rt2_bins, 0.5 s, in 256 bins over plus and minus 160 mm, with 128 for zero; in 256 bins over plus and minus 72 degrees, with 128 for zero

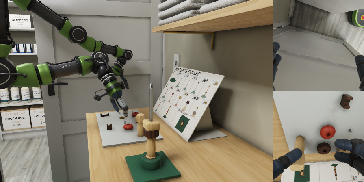R 458 -263 105, 36 6 -93, 4 100 8, 50, tips 0 -35 131, 12 33 132, -12 33 132. L 636 241 108, 0 0 -100, -100 0 0, 126, tips 0 75 145, 12 -74 147, -12 -74 147. Base. Camera 141 -995 378, 45 87 -22, 89 -46 -1

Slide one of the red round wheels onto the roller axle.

0 136 137 110 128 128 129 153 128 128 128 128 128 128 128 128 128 128 128 128 128 128 128 0 128 128 128 128 128 128 128 128 128 128 128 128
